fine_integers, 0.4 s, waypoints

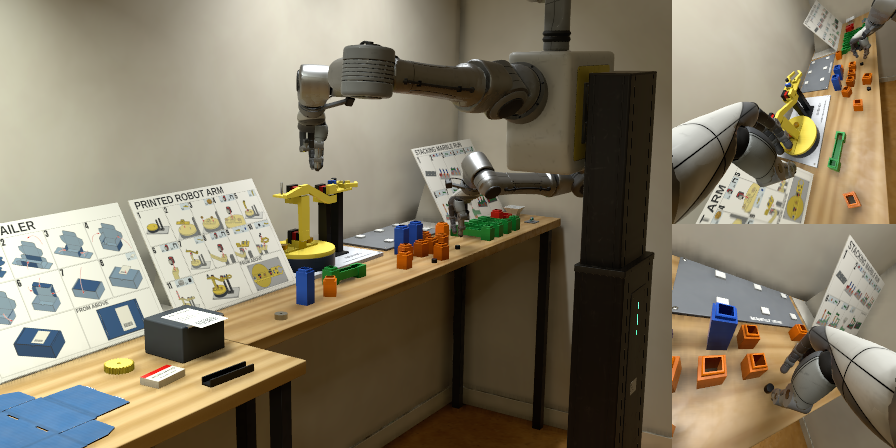R 457 -296 57, 0 1 -100, 74 -67 -1, 15, tips 15 29 134, 17 73 135, 7 47 80, -11 44 71. L 532 315 322, 0 0 -100, -67 74 0, 20, tips 16 -32 134, 25 -68 135, 7 -69 135, -11 -44 71. Base. Camera -758 2057 604, 57 -80 -20, -82 -58 0
45742,-29565,5746,-28680,-12644,8,1526,1496,2858,13397,1666,7317,13528,700,4690,7979,-1066,4359,7104,53221,31466,32200,11215,-29313,-27,1994,1556,-3233,13406,2538,-6822,13517,681,-6872,13540,-1116,-4358,7111,0,0,0

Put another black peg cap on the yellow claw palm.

45642,-29646,1688,-28788,-12519,152,1664,1525,2839,13402,1646,7335,13526,691,4702,7952,-1067,4384,7098,53225,31484,32183,11216,-29314,-40,2000,1542,-3165,13415,2537,-6820,13518,682,-6875,13537,-1114,-4355,7059,4,-3,1
